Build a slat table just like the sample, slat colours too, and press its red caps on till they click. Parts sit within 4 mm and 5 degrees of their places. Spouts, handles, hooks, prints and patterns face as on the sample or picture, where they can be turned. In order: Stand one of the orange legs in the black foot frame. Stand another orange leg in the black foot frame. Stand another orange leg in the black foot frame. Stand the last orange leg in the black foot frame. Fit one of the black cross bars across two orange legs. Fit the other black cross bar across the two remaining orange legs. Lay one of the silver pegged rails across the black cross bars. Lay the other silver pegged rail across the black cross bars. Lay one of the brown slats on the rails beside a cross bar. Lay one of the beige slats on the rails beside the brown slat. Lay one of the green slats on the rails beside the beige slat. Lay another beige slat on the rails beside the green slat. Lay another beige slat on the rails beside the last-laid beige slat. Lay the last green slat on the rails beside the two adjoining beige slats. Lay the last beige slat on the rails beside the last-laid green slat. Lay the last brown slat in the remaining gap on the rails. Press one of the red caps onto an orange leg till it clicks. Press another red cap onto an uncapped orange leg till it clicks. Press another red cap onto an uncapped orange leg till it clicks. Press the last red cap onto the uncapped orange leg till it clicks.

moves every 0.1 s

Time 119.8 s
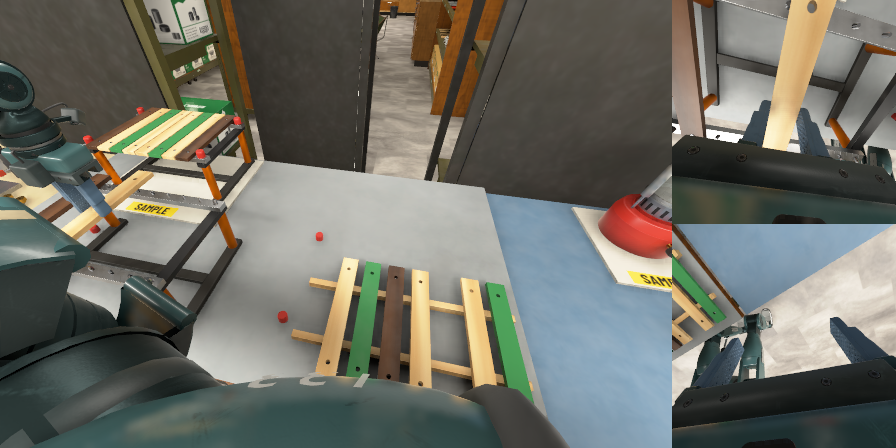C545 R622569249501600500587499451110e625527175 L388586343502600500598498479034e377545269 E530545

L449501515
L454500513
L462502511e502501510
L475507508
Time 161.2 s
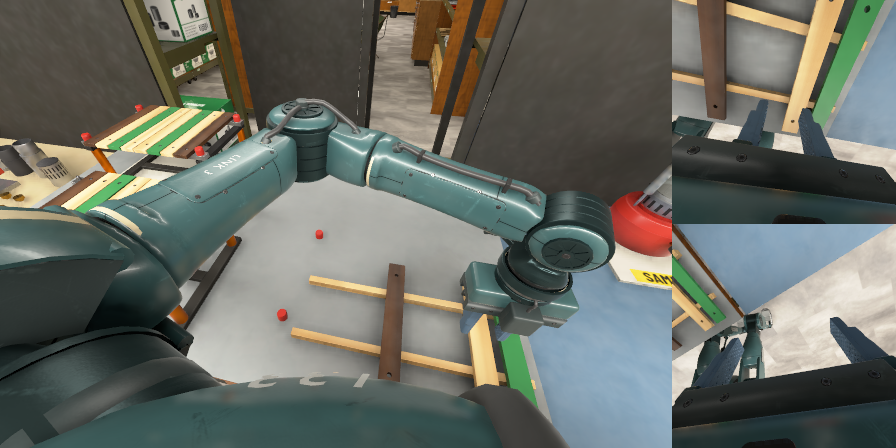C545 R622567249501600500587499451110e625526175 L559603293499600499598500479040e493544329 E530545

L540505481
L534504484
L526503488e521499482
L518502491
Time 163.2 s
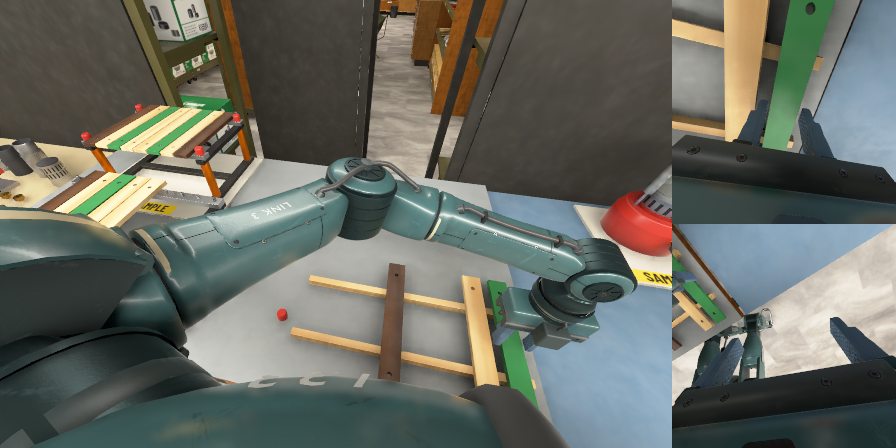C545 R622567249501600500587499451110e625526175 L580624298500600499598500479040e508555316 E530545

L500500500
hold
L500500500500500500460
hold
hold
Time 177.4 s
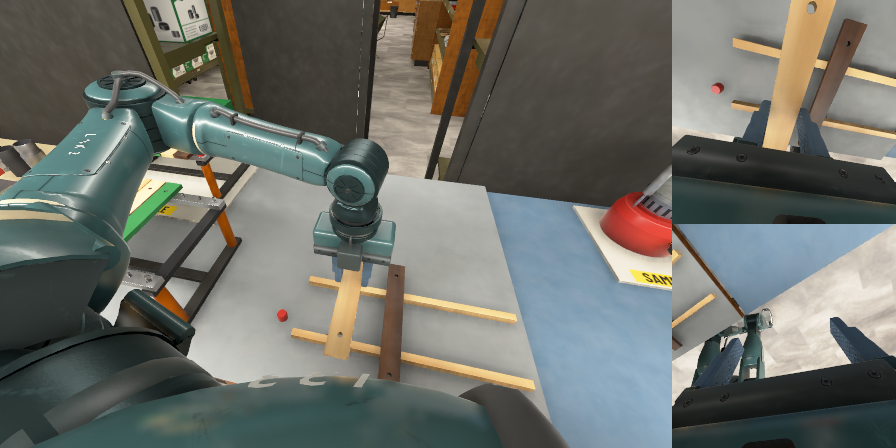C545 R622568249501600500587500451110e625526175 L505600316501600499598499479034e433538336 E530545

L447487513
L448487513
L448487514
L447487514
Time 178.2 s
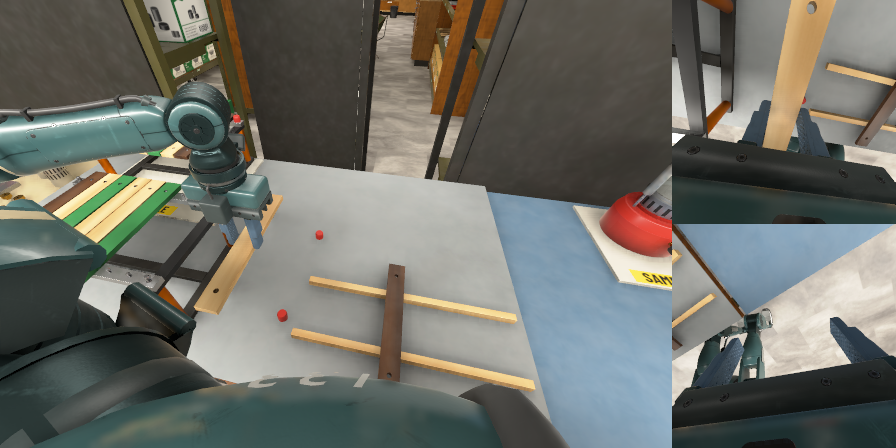C545 R622568249501600500587500451110e625526175 L460588327501600499598499479034e389539302 E530545

L448487513e479510457
L448490513e483511461
L447493514e487509465
L446497514e491507469
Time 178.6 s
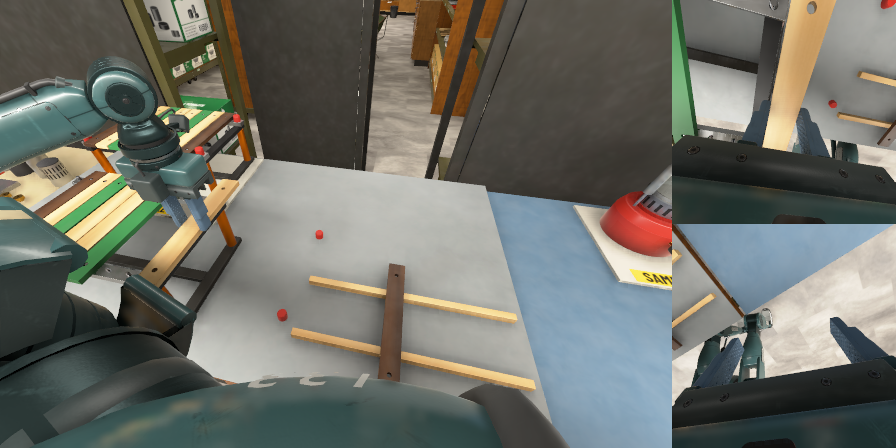C545 R622567249501600500587499451110e625526175 L438583332502600499598498479034e380543285 E530545

L448500512e493508472
L453502512
L461504510500500501500
L475508507
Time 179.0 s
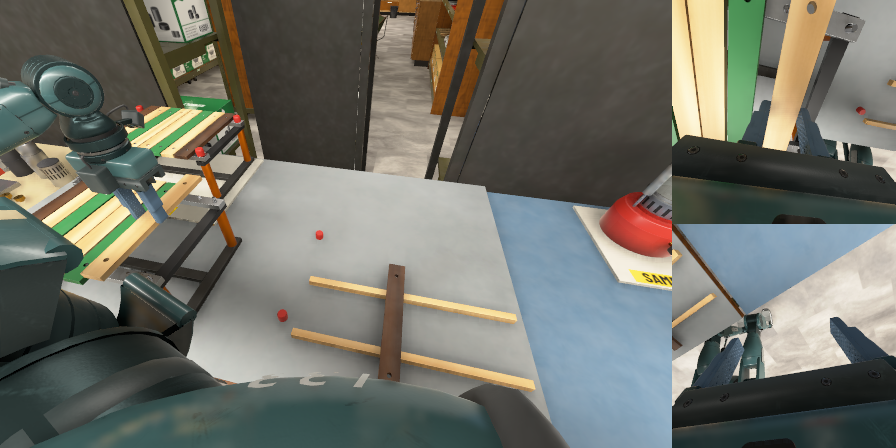C545 R622568249501600500587499451110e625526175 L418584337502600499598498479034e378545275 E530545

L487511504
L495508502
hold
hold
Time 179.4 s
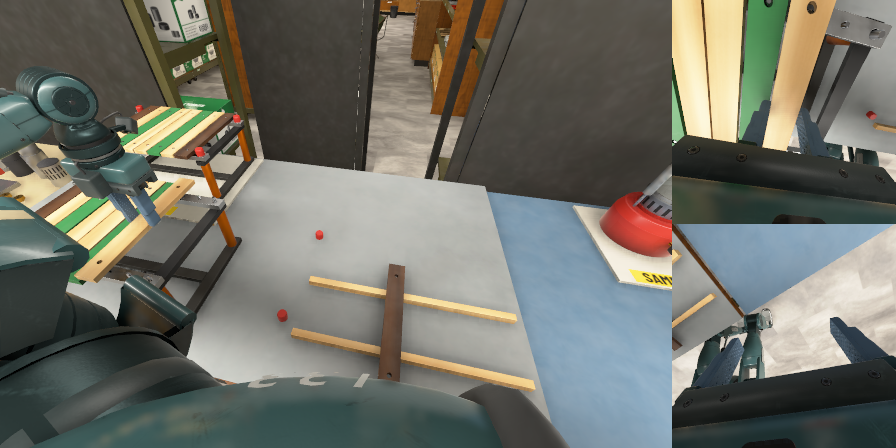C545 R622568249501600500587499451110e625526175 L414588338501600500598499479034e378545273 E530545

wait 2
L501501500
L501503500
L500504500
L500505500
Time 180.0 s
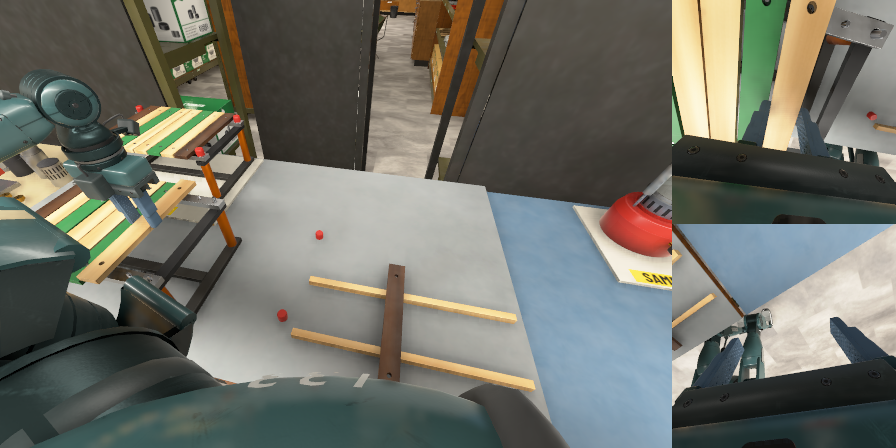C545 R622568249501600500587499451110e625526175 L414589338501600499598499479034e378545273 E530545

L500505500
L500505500
L500504500
hold
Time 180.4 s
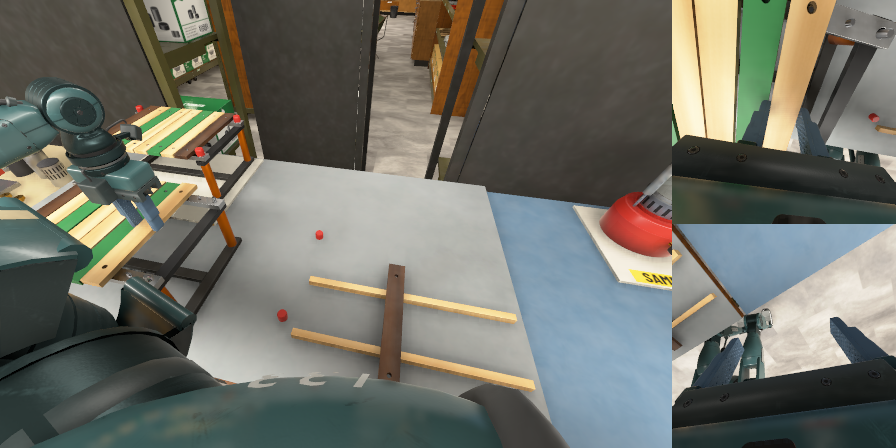C545 R622568249501600500587499451110e625526175 L414591338501600500598499479034e378545273 E530545

L500500500
hold
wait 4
L500500500500500500510
L500500500500500500506
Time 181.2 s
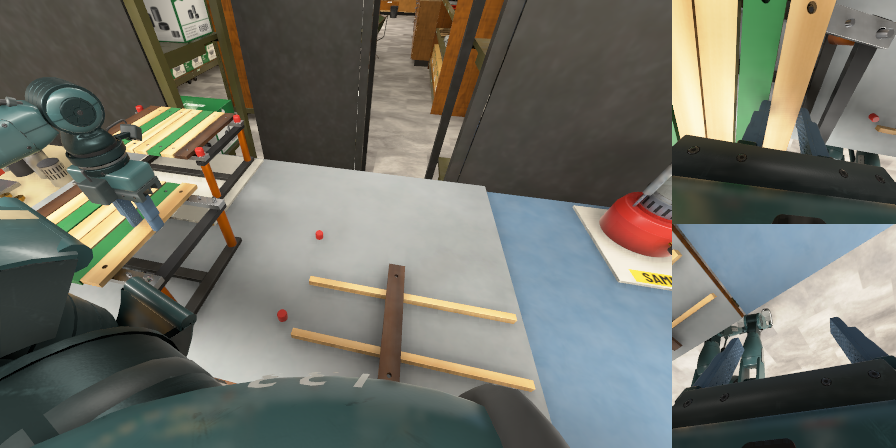C545 R622568249501600500587499451110e625526175 L414591338501600500598499479038e378545273 E530545

hold
hold
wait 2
L500491500
L503483499
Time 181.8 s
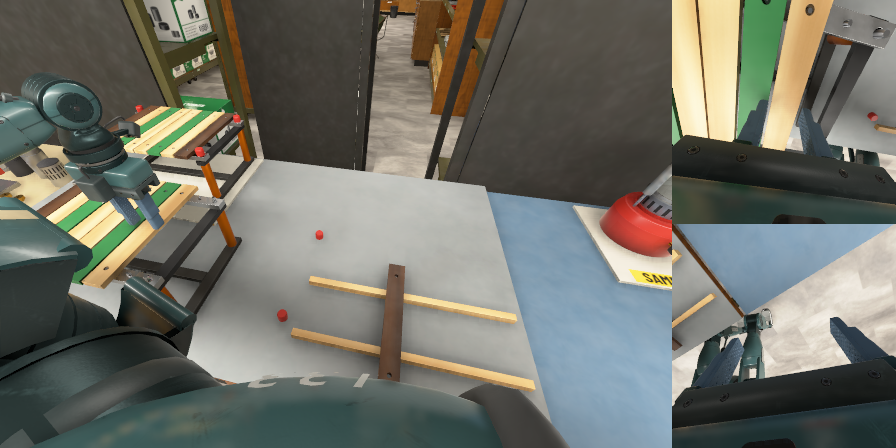C545 R622568249501600500587499451110e625526175 L415588338501600500598499479040e378545273 E530545

L517484497
L532491495
L543500494
L549506492
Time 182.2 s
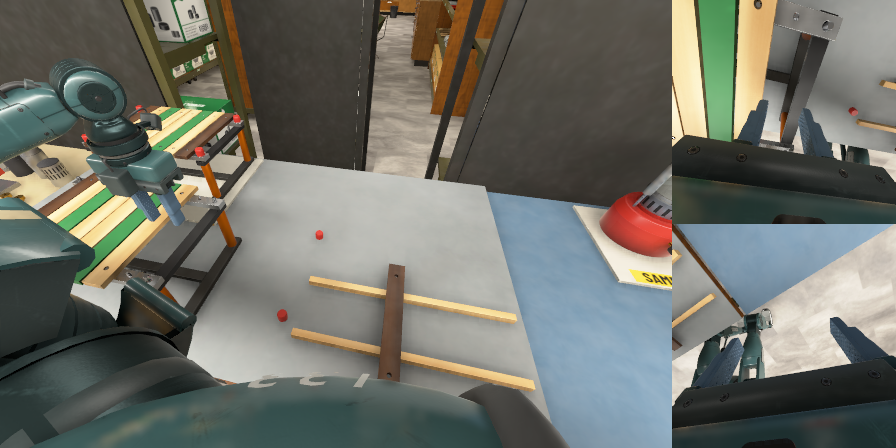C545 R622568249501600500587499451110e625526175 L429586336501600499598499479040e379543279 E530545

L551509490
L551510489
L550510488
L550510487
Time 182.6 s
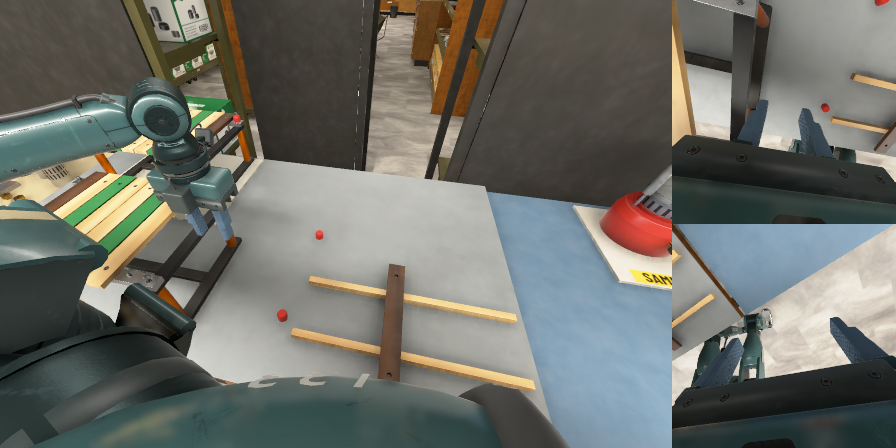C545 R622568249501600500587499451110e625526175 L448589332500600499598500479040e384540293 E530545

L550510486
L550510484
Re500500501 L548510483e532495542
L549510482e537494542
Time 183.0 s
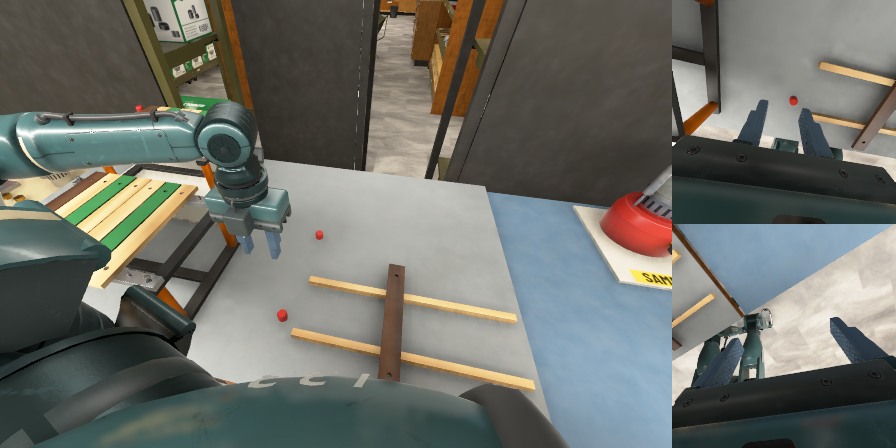C545 R622568249501600500587499451110e625526175 L472594324500600499598500479040e395539312 E530545

L548509481e544496541
L548510479e548499539
L547510478e551499534
L547510477e556499530
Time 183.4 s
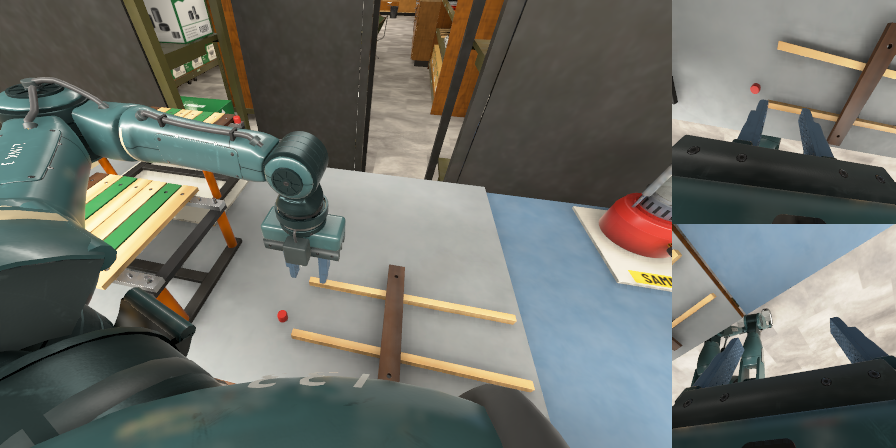C545 R622568249501600500587499451110e625526175 L492599315499600499598500479040e416537329 E530545

L546509477
L545509476
L544510475
L543510474
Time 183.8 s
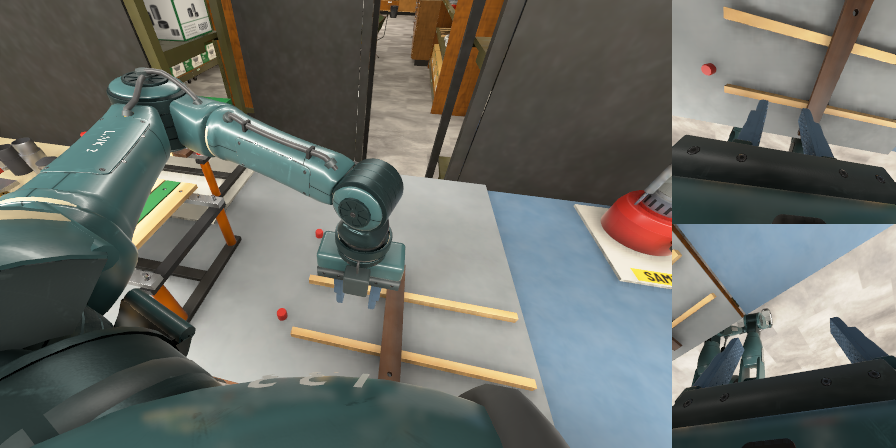C545 R622566249501600500587499451110e625526175 L512602304499600499598501479040e442538338 E530545

L538508476
L531507479
L523505484
L516503489
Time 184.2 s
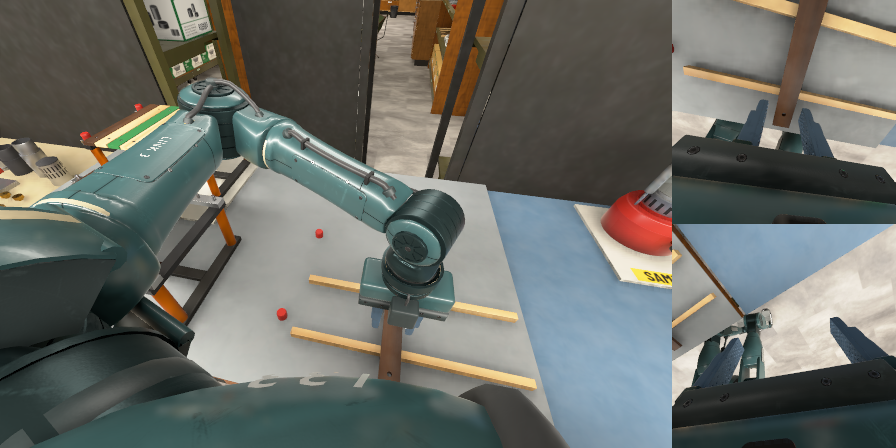C545 R622566249501600500587499451110e625526175 L524604296499600499598501479040e461540339 E530545

L509502494
hold
hold
hold
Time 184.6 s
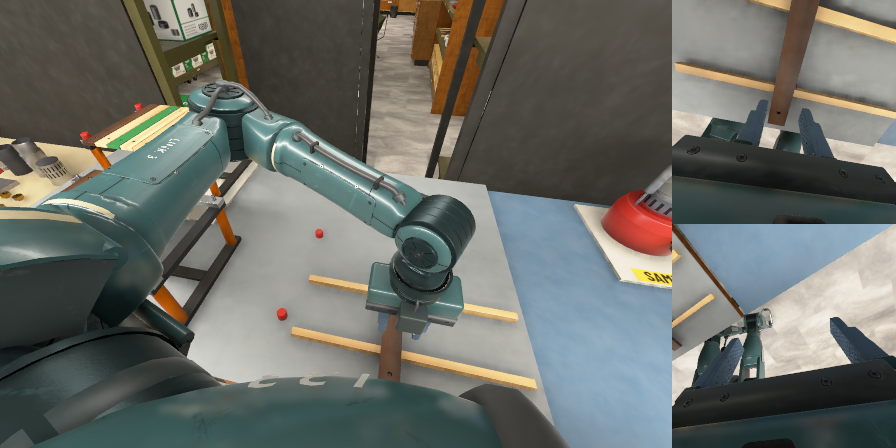C545 R622566249501600500587499451110e625526175 L526605295499600499598501479040e464541338 E530545

hold
L501505506
L502512512
L504519519
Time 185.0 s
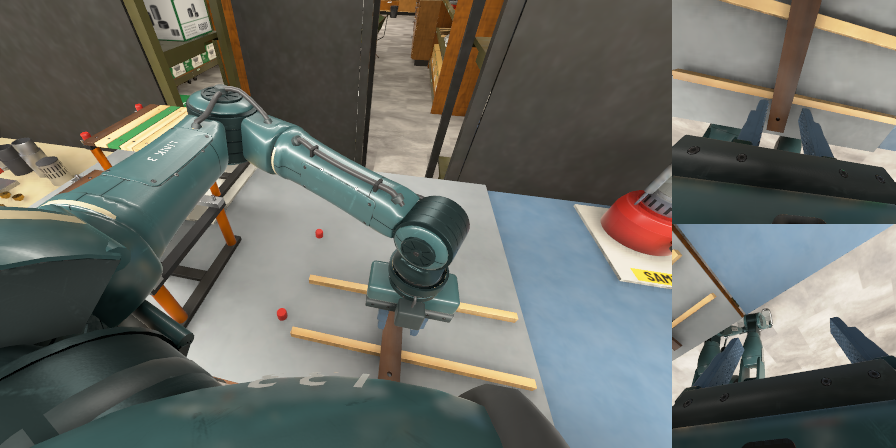C545 R622566249501600500587499451110e625526175 L526608298499600499598501479040e463542338 E530545

L505522522
L505522522
L504521519
L503520514
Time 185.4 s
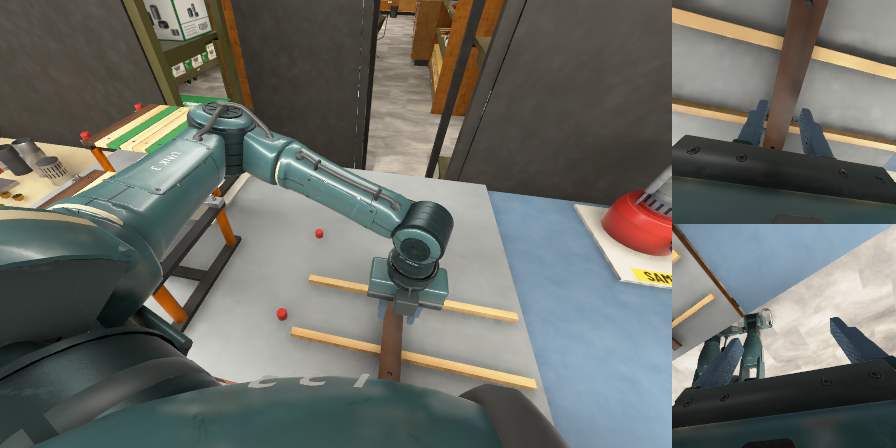C545 R622566249501600500587499451110e625526175 L528618307499600499598500479040e461547338 E530545

L502518508
L501514503
L500510501
L500505500
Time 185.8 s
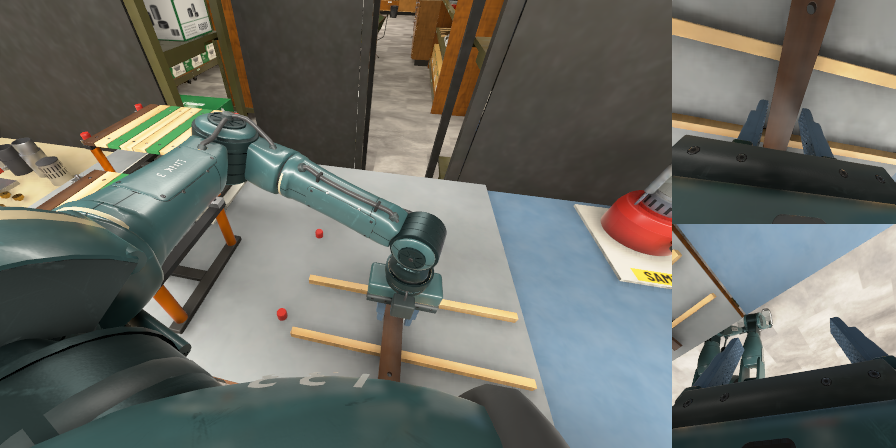C545 R622566249501600500587499451110e625526175 L528623309499600499598500479040e461551338 E530545

hold
hold
L500500500500500500460
hold
hold
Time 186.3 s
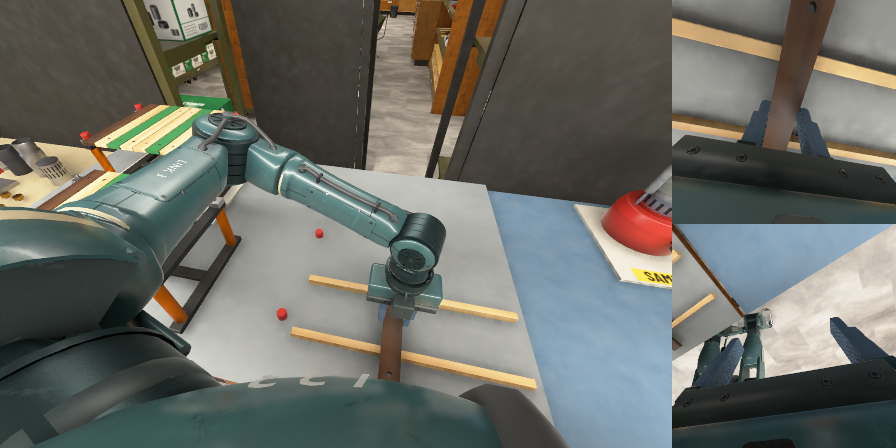C545 R622566249501600500587499451110e625526175 L529623309500600499598500479034e461551338 E530545

hold
hold
hold
L500490500
L498479501
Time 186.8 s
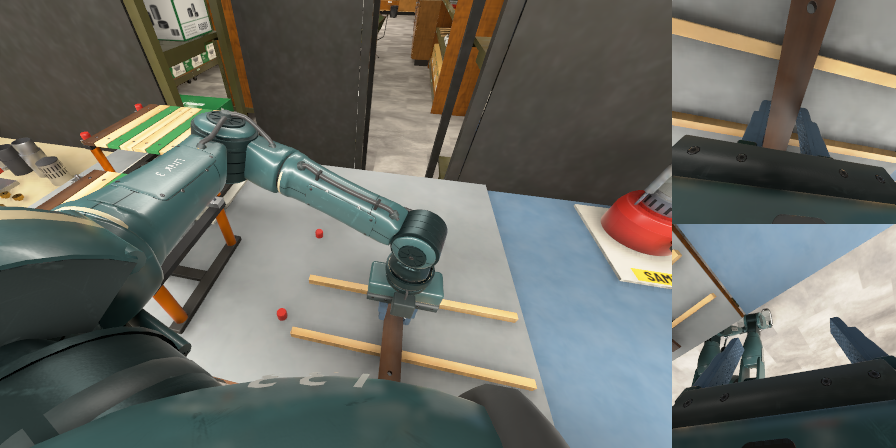C545 R622566249501600500587499451110e625526175 L528620309500600499598500479034e461550338 E530545

L486473504e484482503
L472472507e468480503
L459475511e454483500
L452478513500500500500e443486496
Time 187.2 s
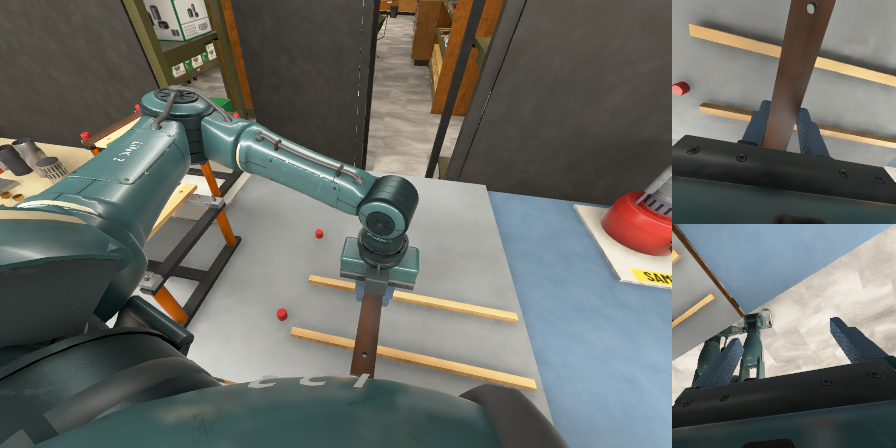C545 R622566249501600500587499451110e625526175 L515609312500600499598500479034e448543339 E530545

L450481513e442488491
L450481513e441490484
L449481514e440492479
L449481514e441493472
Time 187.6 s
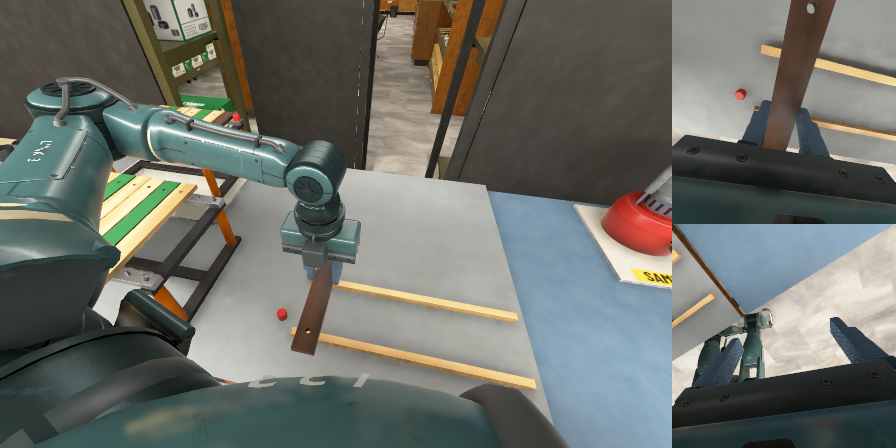C545 R622567249501600500587499451110e625527175 L493602318501600499598499479034e422539332 E530545

L449482514e443494467
L449482513
L450480513
L449481513
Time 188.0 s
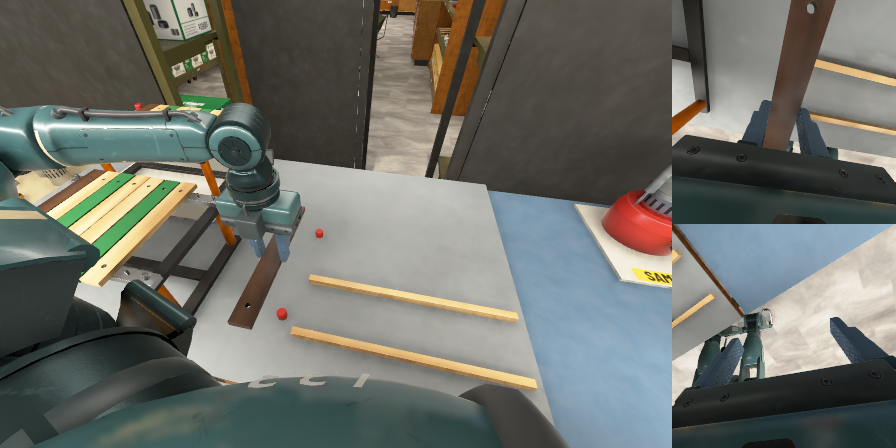C545 R622566249501600500587499451110e625526175 L472593323501600499598499479034e399537315 E530545

L449481514
L449481514
L449482514
L449484514
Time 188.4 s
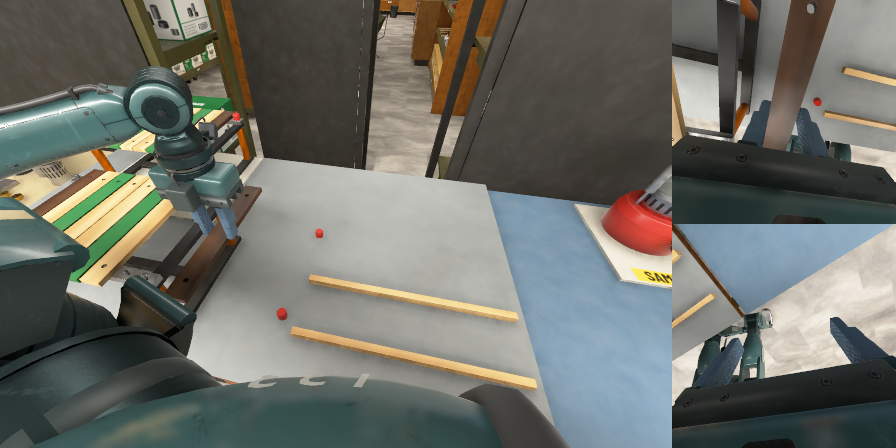C545 R622566249501600500587499451110e625526175 L450585329502600499598498479034e385541295 E530545

L448488514
L448493514e490510469
L452498512
L460502511
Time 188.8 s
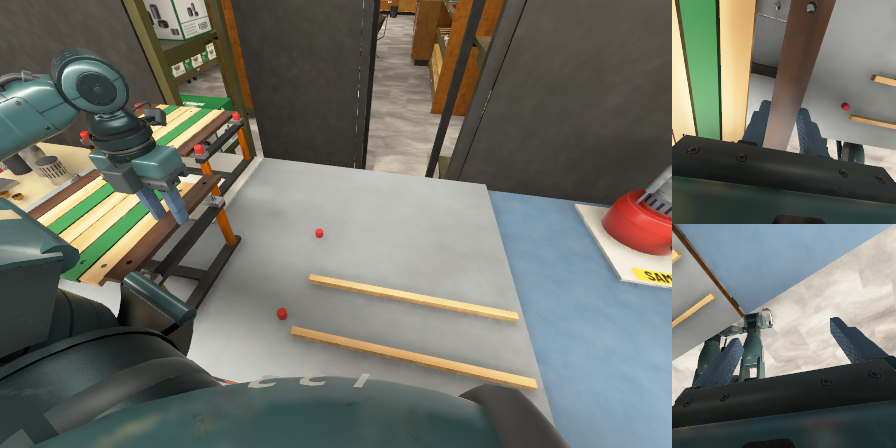C545 R622566249501600500587499451110e625526175 L429582334502600499598498479034e380544281 E530545

L474508508
L488512504
L496509502
hold
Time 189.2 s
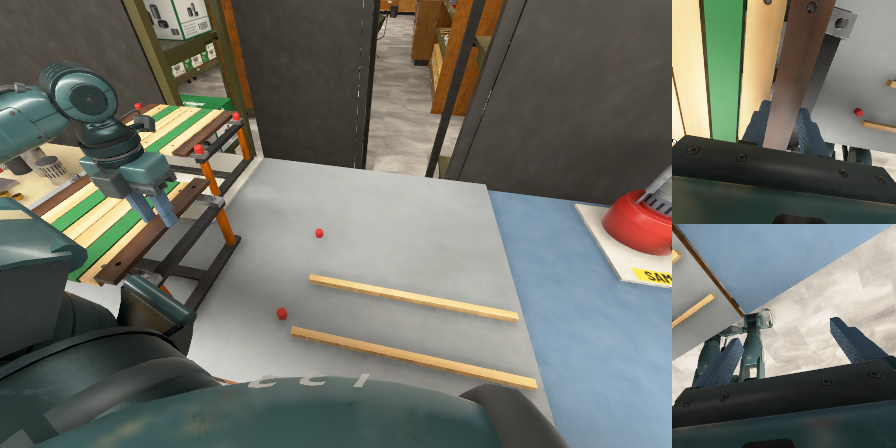C545 R622566249501600500587499451110e625526175 L424586336501600499598499479034e379545277 E530545

L500500500
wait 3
L501502500
L501504500
L500505500
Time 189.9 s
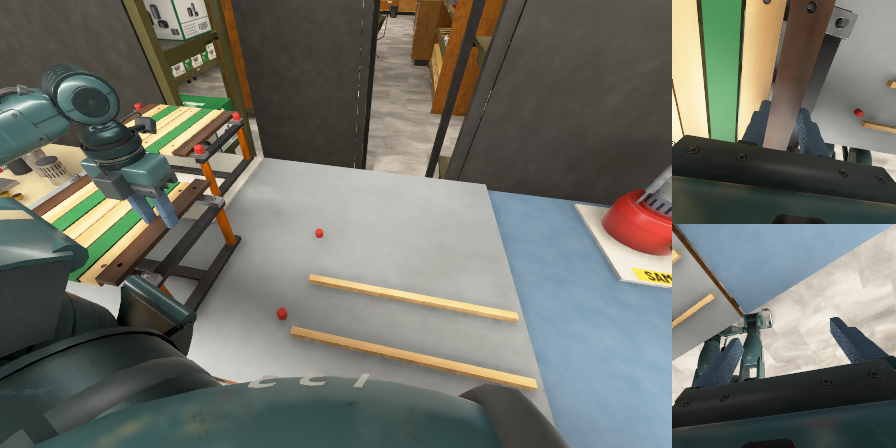C545 R622566249501600500587499451110e625526175 L424587336501600500598499479034e379544277 E530545

L499505500
L500505500
L500505500
hold
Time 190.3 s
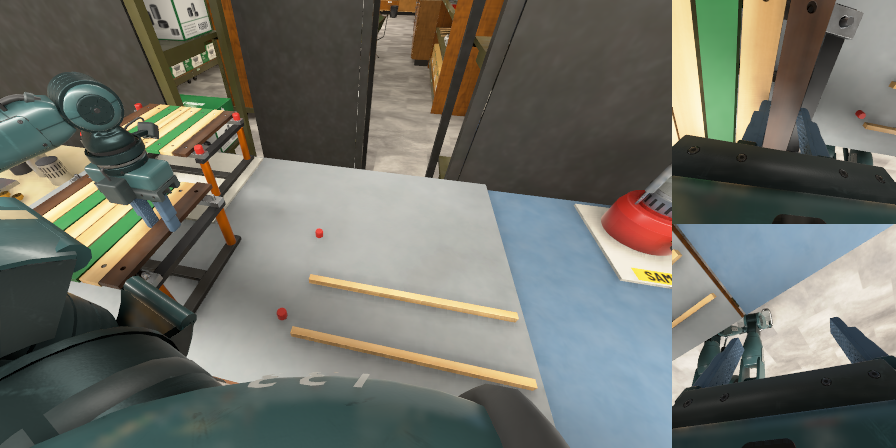C545 R622566249501600500587499451110e625526175 L424589336501600499598499479034e378544276 E530545

hold
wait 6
L500500500500500500510
L500500500500501500506
hold
